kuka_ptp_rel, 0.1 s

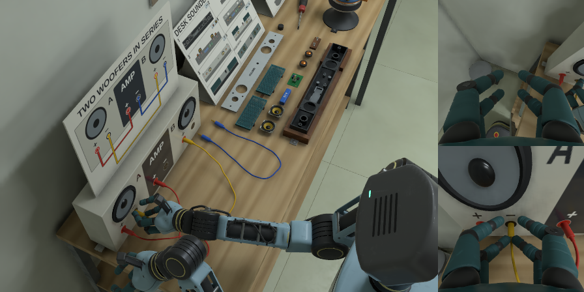R joints 16 -7 -23 79 -31 -40 124, 645 -57 74, 89 4 -45, 5 -100 0, 20, tips 19 -18 131, 19 18 131, -19 8 129, -19 -8 129. L joints 19 -7 -23 114 150 102 -56, 531 154 198, 61 28 -74, 42 -91 0, 22, tips 19 19 131, 19 -20 131, -19 -19 131, -19 19 131. Torso joints 728. Base. Camera 142 387 1266, 29 -50 -81, -87 -49 -1

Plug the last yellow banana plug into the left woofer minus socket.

R: PTP_REL {A1 -0.82, A2 0.15, A3 -0.14, A4 1.15, A5 -0.01, A6 -0.31, A7 -0.20}
R: GRIP(19.9)
L: PTP_REL {A1 -0.04, A2 0.01, A3 -0.04, A4 0.11, A5 -0.03, A6 0.05, A7 0.00}
L: GRIP(21.7)
